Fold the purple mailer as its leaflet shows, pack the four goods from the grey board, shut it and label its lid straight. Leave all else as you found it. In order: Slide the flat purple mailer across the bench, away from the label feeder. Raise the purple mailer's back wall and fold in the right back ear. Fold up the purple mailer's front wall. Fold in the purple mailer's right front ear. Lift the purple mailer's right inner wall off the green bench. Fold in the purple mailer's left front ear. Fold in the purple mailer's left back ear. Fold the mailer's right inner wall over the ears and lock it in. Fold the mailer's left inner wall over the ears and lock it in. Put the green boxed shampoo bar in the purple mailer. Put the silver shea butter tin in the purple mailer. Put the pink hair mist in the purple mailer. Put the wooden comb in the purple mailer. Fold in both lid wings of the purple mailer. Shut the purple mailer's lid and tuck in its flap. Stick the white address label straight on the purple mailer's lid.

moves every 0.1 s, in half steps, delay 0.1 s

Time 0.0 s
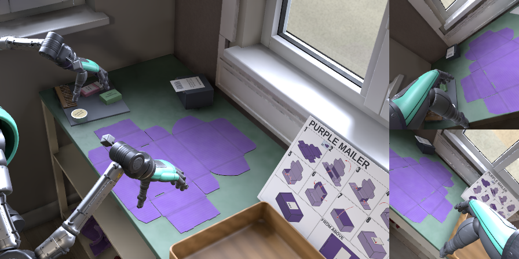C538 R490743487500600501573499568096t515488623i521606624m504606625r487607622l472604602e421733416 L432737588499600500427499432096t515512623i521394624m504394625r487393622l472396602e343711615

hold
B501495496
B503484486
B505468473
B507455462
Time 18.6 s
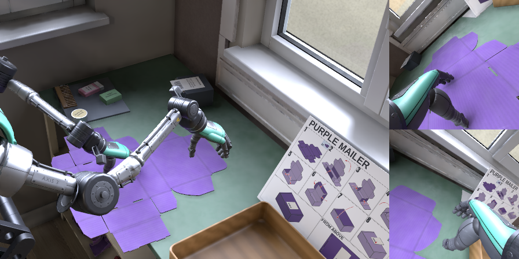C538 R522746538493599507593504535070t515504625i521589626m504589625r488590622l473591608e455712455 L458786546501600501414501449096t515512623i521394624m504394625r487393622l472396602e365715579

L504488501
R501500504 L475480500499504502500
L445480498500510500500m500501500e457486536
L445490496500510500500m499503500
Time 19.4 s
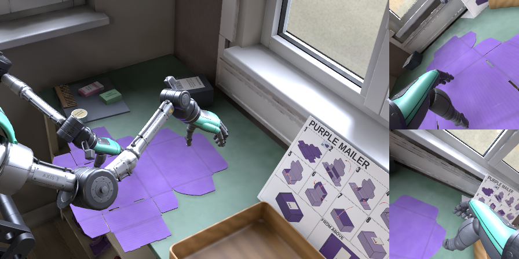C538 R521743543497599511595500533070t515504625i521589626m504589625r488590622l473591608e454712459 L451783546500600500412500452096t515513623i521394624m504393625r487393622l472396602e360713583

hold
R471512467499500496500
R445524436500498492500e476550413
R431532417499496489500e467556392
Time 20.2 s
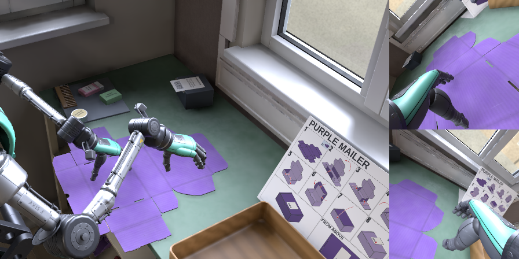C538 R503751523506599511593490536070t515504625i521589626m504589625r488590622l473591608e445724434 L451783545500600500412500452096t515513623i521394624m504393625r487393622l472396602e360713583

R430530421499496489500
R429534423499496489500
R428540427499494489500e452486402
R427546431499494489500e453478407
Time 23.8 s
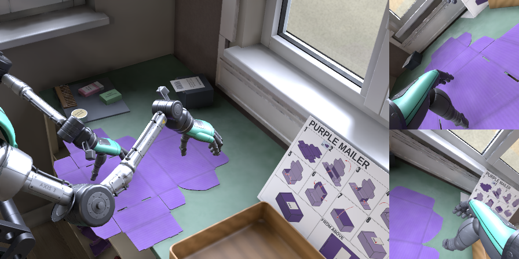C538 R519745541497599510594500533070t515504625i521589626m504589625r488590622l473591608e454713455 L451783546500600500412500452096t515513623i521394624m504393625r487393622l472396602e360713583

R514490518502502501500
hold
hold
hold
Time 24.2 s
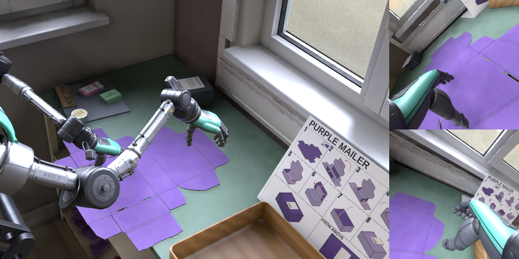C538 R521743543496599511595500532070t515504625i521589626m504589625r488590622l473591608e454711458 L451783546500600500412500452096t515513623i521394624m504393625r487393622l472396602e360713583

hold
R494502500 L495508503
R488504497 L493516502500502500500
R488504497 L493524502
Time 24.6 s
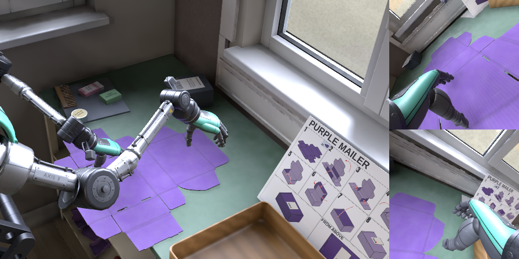C538 R520744543497599511595500532070t515504625i521589626m504589625r488590622l473591608e454712458 L450784546500600500412500452096t515513623i521394624m504393625r487393622l472396602e360713583

L496522501501500498500
L497512497507500488500
L493504496514500479500
L491500495517500474500
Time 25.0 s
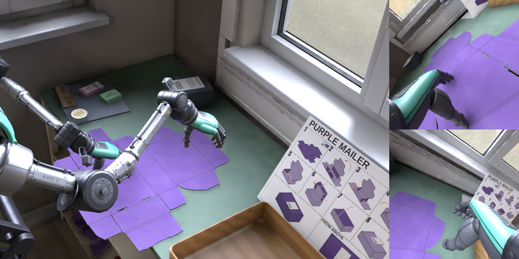C538 R519744543497599511595499532070t515504625i521589626m504589625r488590622l473591608e454713457 L450786546508600505412509453096t514513623i521394624m504393625r487393622l472396602e357716582

L490500497518498472500m500501500
L491498495520500470500t501498501e482516491
L491500495520500470500e484514490
L491500495520500470500e485516488
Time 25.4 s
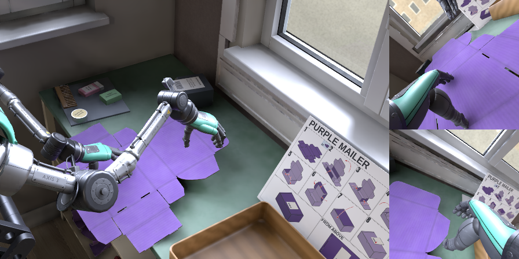C538 R519744543497599511595499532070t515504625i521589626m504589625r488590622l473591608e454713457 L449785545525595516415530456096t515513623i521394624m504394625r487393622l472396602e354718580

L491500495518500472500e485516486
L494502498511500480500t501498501
L498502499
hold
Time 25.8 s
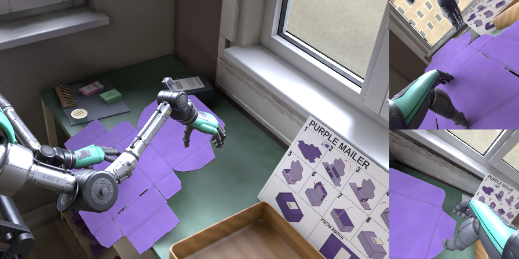C538 R519744543497599511595499532070t515504625i521589626m504589625r488590622l473591608e454713457 L448784545539588525421547459096t515513623i521394624m504394625r487393622l472396602e351721578

Lt501498501
R502504501499500502500
R511526507498500508500
R522550512496498515500 Lt501498501
R520564511492498521500
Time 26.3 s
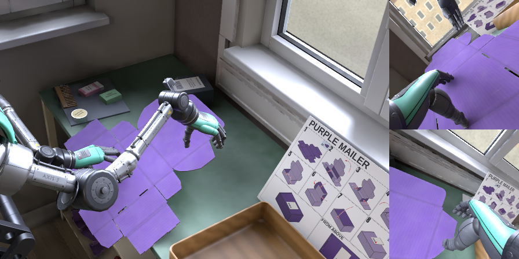C538 R520746543495599511595502532070t515504625i521589626m504589625r488590622l473591608e454712458 L448784545539588525421547459096t515512623i521394624m504394625r487393622l472396602e351721578

R511562505491496525500
R486548490491496527500
R466530474493496525500
R471514478496498515500 Lt501497501
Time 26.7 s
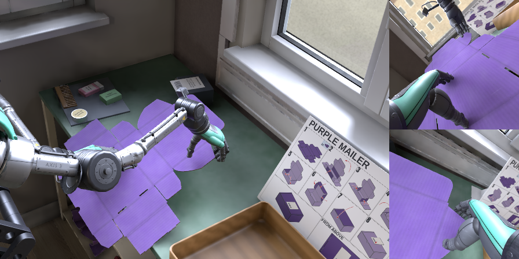C538 R521758544478597504592520534070t515504625i521589626m504589625r488590622l473591608e455706467 L448784545539588525421547459096t515513623i521394624m504394625r487393622l472396602e351721578

hold
Lt502495502
Ri501497500 Lt503494502
Ri501496500 L503502503
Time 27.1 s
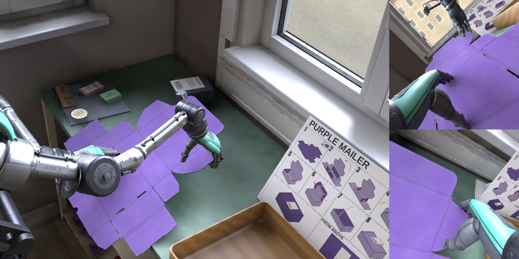C538 R517760541471596502590527534071t515504625i520592625m504589625r488590622l473591608e454708465 L448784544539588525421547460096t514515622i521394624m504394625r487393622l472396602e351721578

L505506505499500502500t503493503
R496500501498500501500 L509510506497500505500m500499501
R492496498495500503500i500497501 L510512509491498512500t503492503m501499501
R488492497493500502500i500496501 L512514509486498521500t504491503
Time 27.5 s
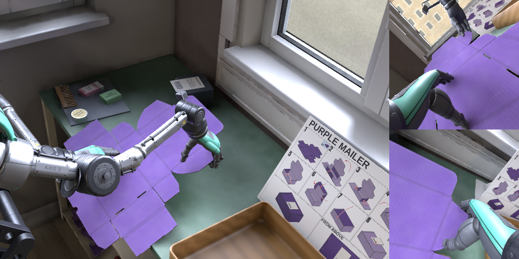C538 R517759540471596502590527533071t515504625i521591625m504589625r488590622l473591608e454707465 L448785545538589524420545459096t514515622i521394624m504394625r487393622l472396602e352720578

R486492496491500504500 L511516511485500527500
R486494496488500505500i500494501 L512518509483500526500t505490503
R486492496488500505500i500493501 L510518509483500526500
R485490496489500503500 L510520509483500526500t505489504m501498500e523486508
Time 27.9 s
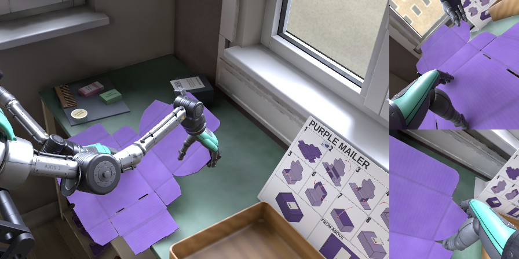C538 R515757539469595497590531531071t515504625i521591625m504589625r488590622l473591608e455706466 L449786545522597514415526455096t514515622i521394624m504394626r487393622l472396602e354718580

R485488496491500504500 L508520508483500526500t505488504e525484507
R483486493491502502500i501496500 L507520506483500524500e524488504
R471470484495500495500e502524463 L505518503488500515500t505487504
R454456469500500485500e496546431 L501516502494500507500
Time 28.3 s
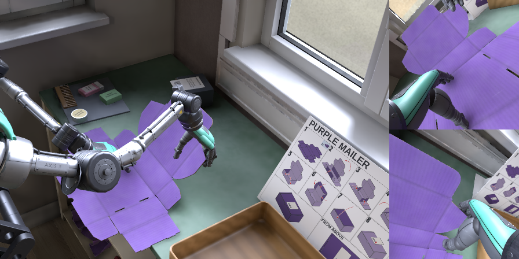C538 R511754537466594491590535528069t515504625i521587626m504589625r488590622l473591608e455706466 L450787546504600503412505453096t515514622i521394624m504394625r487393622l472396602e359715582

R439450459505500481500i500499500e489552418
R433454455505500481500i499500500 L500518500
R431462455504500485500i500501500
R431468455504500486500i500501500
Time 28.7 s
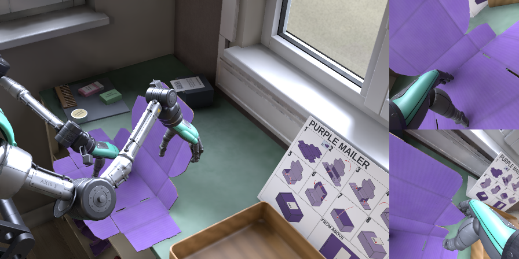C538 R499745530478597493593523529069t515504625i521586626m504589625r488590622l473591608e453716451 L450787546502600501412503453096t516511623i521394624m504393625r487393622l472396602e359715582

R429478454504500486500i500501500
R429486454501500488500 Lt503491502m501501501
R428496454501500490500i499501500
R428502454502500494500 Lm501501502
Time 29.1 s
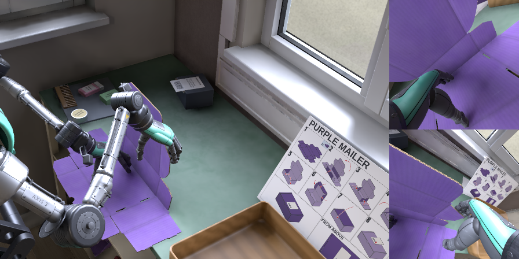C538 R485741520489599497595512529070t515504625i521588626m504590625r488591622l473591608e448722438 L450787546502600501412503453096t516511623i521394624m504393625r487393622l472396602e359715582

R428512454501500496500
R435516456e477510448 Lt503491503m502501502
R460512473m500498500 L499518502
R493504494 Lm502502501
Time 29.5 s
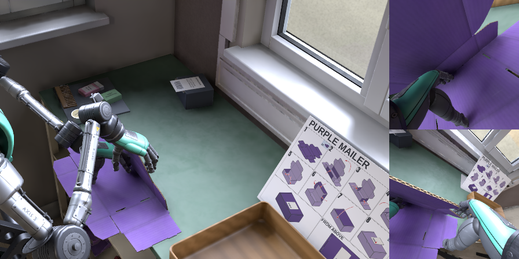C538 R469742511493600498595507529071t515504625i521590626m504591625r488590622l473591608e442726426 L450787546503600501412503453096t516512623i521394624m504392625r487393622l472396602e359715582

R537494524i500499500m499497500 Lt503493502
R574488549m499497500
R593490562499500504500m500497500 Lt502493502m501503501
R597500563498500508500m500498500 Lt502493502
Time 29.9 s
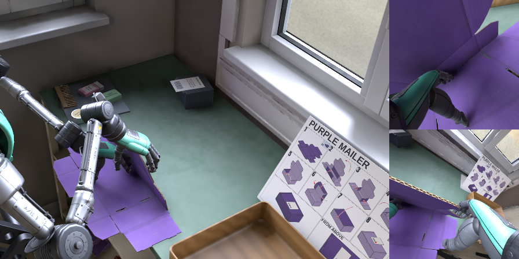C538 R474741514492600498595508529070t515504625i521589625m504589625r488590622l473591608e444725430 L450787546502600501412503453096t516511623i521394624m504393625r487393622l472396602e359715582

R595510563497500510500
R596520561498500508500
R592536560500500508500m500501500
R589550555500500506500
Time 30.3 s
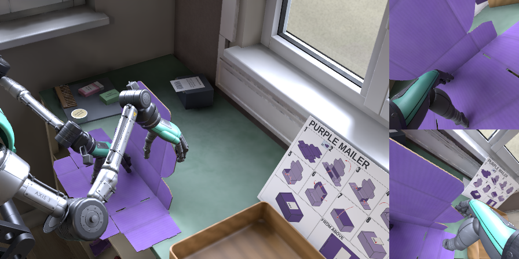C538 R493742526487599495595514529069t515504625i521589625m504588625r488590622l473591608e450720445 L450787546503600501412503453096t516512623i521394624m504393625r487393622l472396602e359715582

R586562542500500508500
R584566525498500508500 Lt501493502m501503502
R576554487
R564536453
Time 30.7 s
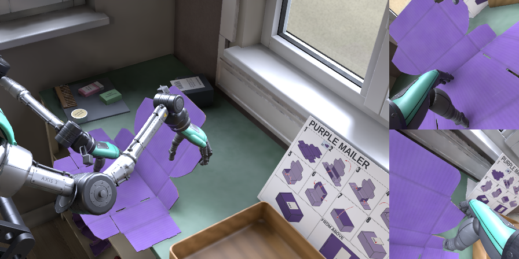C538 R510754534480598493593521529070t515504625i521589625m504589625r488590622l473591608e454713457 L450787546503600501412503453096t516512623i521394624m504393625r487393622l472396602e359715582

R547530432502494501500
R526530433501486502500e507508444
R499530444499478504500e501514442 L498516499496500507500
R475528456497472505500e494518445
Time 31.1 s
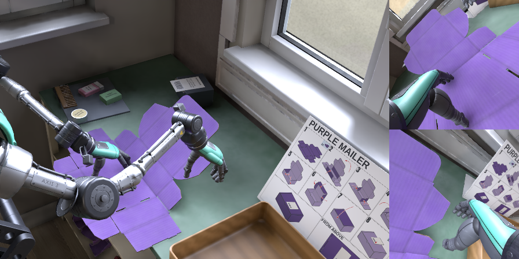C538 R520760523479598492592522533070t515504625i521589625m504589625r488590622l473591608e455713451 L450787546503600501412503453096t515512623i521394624m504393625r487393622l472396602e359715582

R462530463496470507500 L498516501496500507500
R463524467496472507500
R477516479498482506500 Lt501495501
Lm500504501
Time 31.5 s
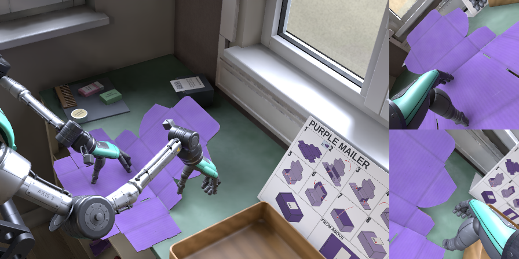C538 R513766514478596486582527550070t515504625i521589625m504589625r488590622l473591608e454717440 L450786546502600501412502453096t516510624i521394624m504393625r487393622l472396602e359715582

Lt500497501
Lm500505501
L498516501t500497501
R502502501
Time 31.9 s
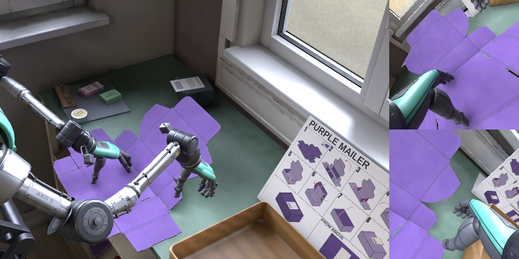C538 R512766513477596485580528553070t515504625i521589625m504589625r488590622l473591608e453717439 L450787546502600501412502453096t516510624i521394624m504393625r487393622l472396602e360714582

Lt500498501
R504504501 Lm500505502
Lt500498500
Lt500499500
